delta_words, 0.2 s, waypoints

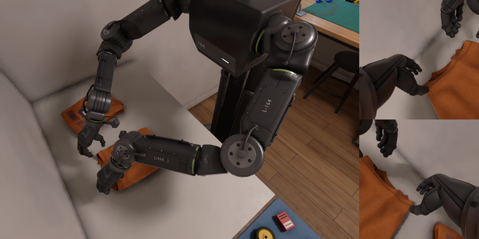R -315 662 368, 4 100 1, -69 3 -72, 41, tips 12 13 105, 18 66 105, 3 65 106, -11 67 102, -23 68 92. L -228 662 251, 2 100 4, 88 -4 47, 40, tips 12 -13 105, 17 -66 106, 3 -66 105, -11 -66 102, -24 -68 92. Base. Camera 738, -1 79 61, 100 1 0

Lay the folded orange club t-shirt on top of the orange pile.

R right 2 down 7 away 1 cw 1 tipleft 1 close 1t500500500i500499500m500500500r500500500l500500500 L right 2 down 7 away 2 tipnear 1 ccw 1 close 1t500500500i500500500m500501500r500500500l500500500
